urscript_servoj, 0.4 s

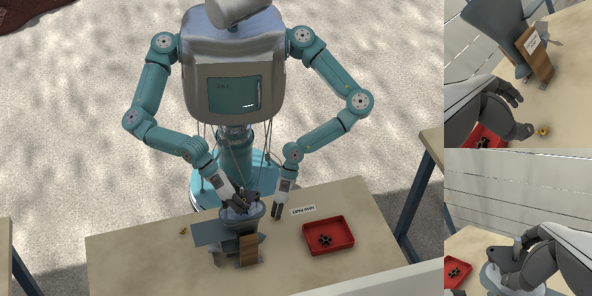R joints 80 21 -59 80 64 -60 51, 632 0 335, -12 54 -83, 98 19 -1, 50, tips 15 14 124, 24 78 125, 6 79 125. L joints 78 42 -103 106 27 -50 79, 509 131 97, -2 -9 -100, -97 23 0, 43, tips 15 -18 124, 24 -77 125, 7 -76 125. Torso joints 244. Base. Camera 1617 -44 1711, -66 -1 -75, 3 100 -4
servoj([1.3960, 0.3701, -1.0329, 1.4036, 1.1195, -1.0550, 0.8971]) # right
rq_move(123) # right
set_thumb([0.015, 0.014, 0.124]) # right
set_index([0.024, 0.078, 0.125]) # right
set_middle([0.006, 0.079, 0.125]) # right
servoj([1.3572, 0.7290, -1.7956, 1.8467, 0.4678, -0.8663, 1.3823]) # left
rq_move(140) # left
set_thumb([0.015, -0.018, 0.124]) # left
set_index([0.024, -0.077, 0.125]) # left
set_middle([0.007, -0.076, 0.125]) # left
set_torso([0.244])
set_base([0.000, 0.000, 0.0000])

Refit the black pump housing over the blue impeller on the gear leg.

servoj([1.3954, 0.3699, -1.0332, 1.4039, 1.1186, -1.0548, 0.8976]) # right
rq_move(163) # right
set_thumb([0.018, 0.053, 0.112]) # right
set_index([0.022, 0.056, 0.120]) # right
set_middle([0.006, 0.060, 0.119]) # right
servoj([1.2723, 0.6586, -1.8442, 1.7789, 0.3087, -0.9069, 1.4351]) # left
rq_move(137) # left
set_thumb([0.015, -0.017, 0.125]) # left
set_middle([0.007, -0.077, 0.125]) # left
